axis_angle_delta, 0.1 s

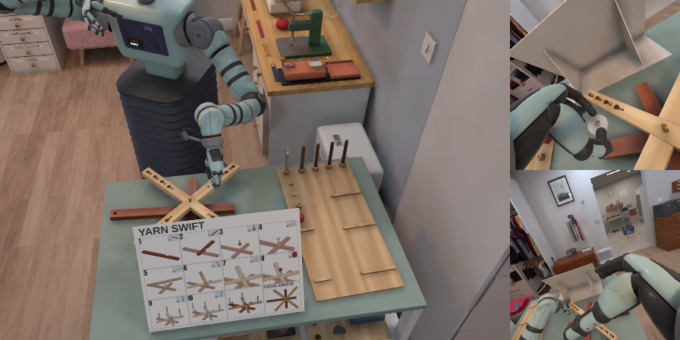R 342 72 499, -2 91 -42, 100 4 4, 81, tips 13 -10 103, 18 89 104, 3 90 105. L 530 464 135, 13 -12 -98, -68 -73 0, 13, tips 14 -21 91, 15 -56 92, 5 -38 53. Base. Camera 1385 941 1185, -65 -26 -72, -36 93 -1

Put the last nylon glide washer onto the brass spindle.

right position: 0.0 0.0 0.0
left position: 2.0 -4.2 -2.2; rotation: -0.52 -0.53 -0.67 3.0; gripper: 0.0; thumb: 0.0 -0.3 -0.2; index: 0.1 0.5 -0.2; middle: 0.0 0.0 0.1
